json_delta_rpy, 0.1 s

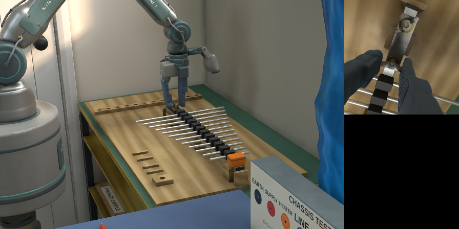R 582 64 95, 0 0 -100, 98 19 0, 30. Base. Camera 177 -1747 707, 19 92 -33, 97 -22 -5

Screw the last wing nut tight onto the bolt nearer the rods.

{"arm": {"position": {"x": -0.8, "y": -3.0, "z": -0.1}, "rotation": {"roll": 0.2, "pitch": 0.1, "yaw": -11.9}, "grip": 0.23}}
